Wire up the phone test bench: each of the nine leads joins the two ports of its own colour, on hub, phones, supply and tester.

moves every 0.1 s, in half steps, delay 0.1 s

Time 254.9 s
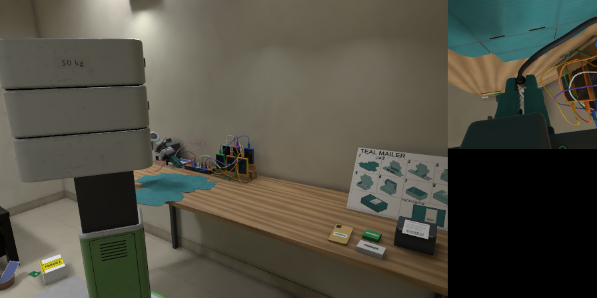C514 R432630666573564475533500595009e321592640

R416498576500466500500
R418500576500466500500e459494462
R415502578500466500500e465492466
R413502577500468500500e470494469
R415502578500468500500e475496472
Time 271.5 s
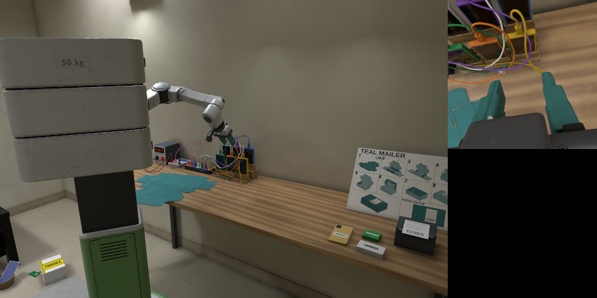C514 R507592637538576552581500441050e419522649

R487500483
R495500493500500500500
hold
hold
hold
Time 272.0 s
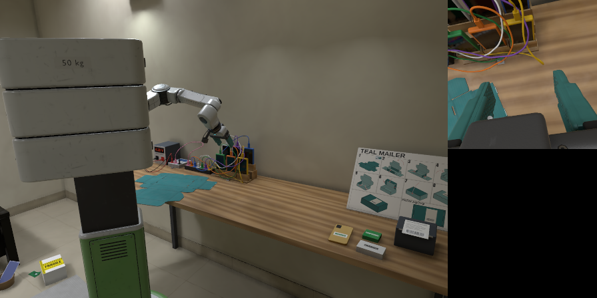C514 R504592632538576552581500441070e419524650

hold
hold
hold
hold
hold
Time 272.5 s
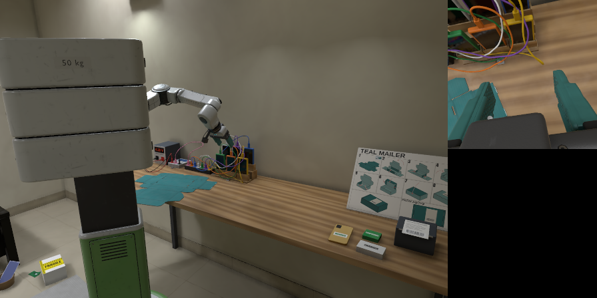C514 R504592632538577552581500441070e419524650

hold
hold
hold
hold
hold
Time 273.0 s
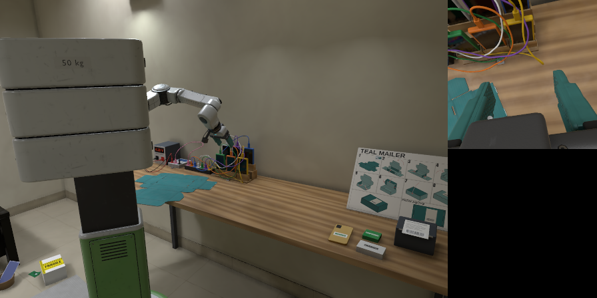C514 R504592632538577552581500441070e419524650

done
